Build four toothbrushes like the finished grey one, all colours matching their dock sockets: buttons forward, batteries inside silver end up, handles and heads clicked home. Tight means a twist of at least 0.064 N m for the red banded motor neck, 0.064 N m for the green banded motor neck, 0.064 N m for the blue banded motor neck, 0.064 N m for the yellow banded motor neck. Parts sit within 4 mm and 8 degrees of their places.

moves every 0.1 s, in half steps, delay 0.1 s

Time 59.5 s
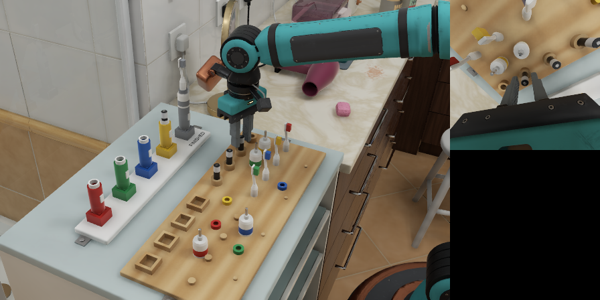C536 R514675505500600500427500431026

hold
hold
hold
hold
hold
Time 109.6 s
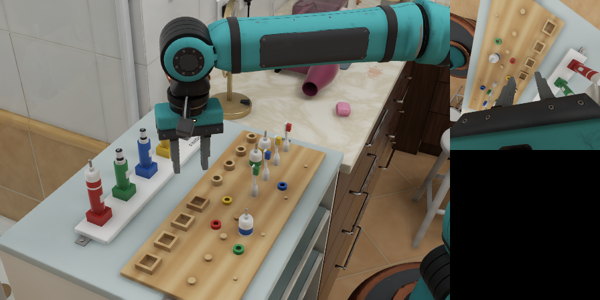C536 R491647442500600500405500470040

R611558488500402500500
R602560488500408500500
R583558490500422500500
R553550495500444500500
R527536496499468502500
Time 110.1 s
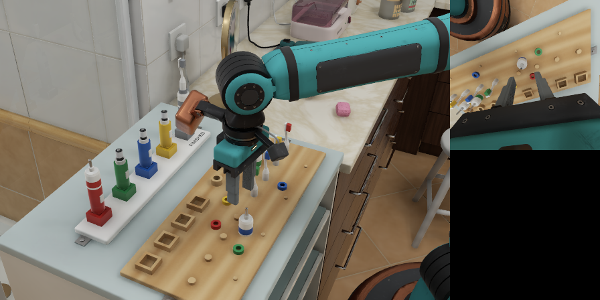C536 R513660440500600500447500415040

R512518500
R504506500
R504498502500500500500
hold
hold
R503512499
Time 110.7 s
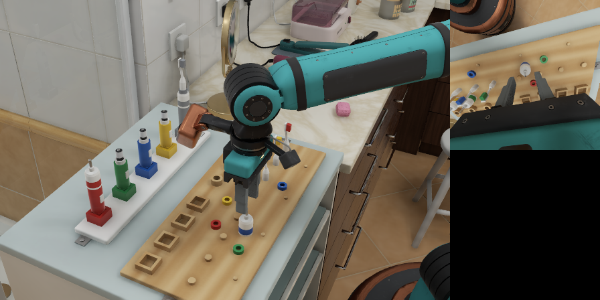C536 R515664440500600500455500411040

R503530499
R503552499
R502562501
R502556501
R503542499
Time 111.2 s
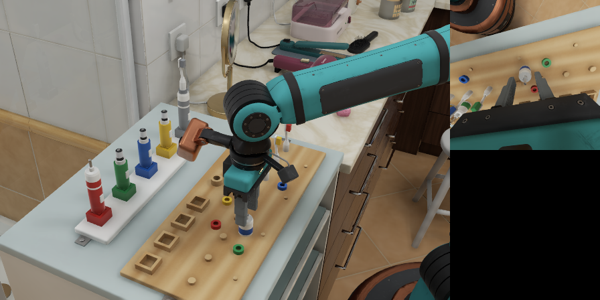C536 R515674440500600500455500411040

R503524499
R503514499
hold
hold
hold
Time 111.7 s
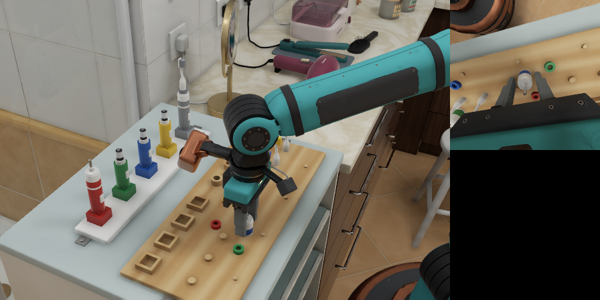C536 R515679440500600500455500411040

R502496501500500500460
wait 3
R503498499
hold
hold
R497478505500482500500
R488458514500462500500
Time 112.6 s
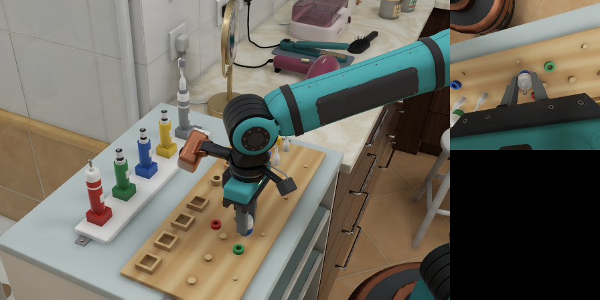C536 R515679440500600500455500411027

R470442529500430500500
R454442543500406500500
R442444553500388500500
R437446557499384502500
R434450558499382502500
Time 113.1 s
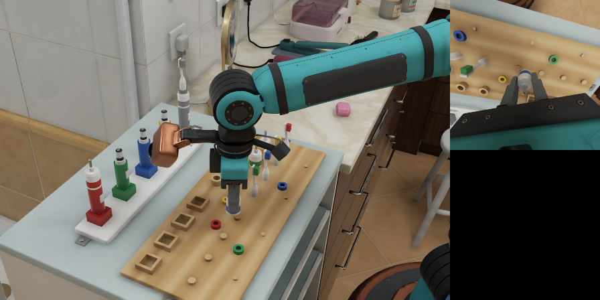C536 R507668446501600500507500400027

R436452559499382502500
R433454559500382500500
R435456560500382500500
R433456561500382500500
R432458563500378500500
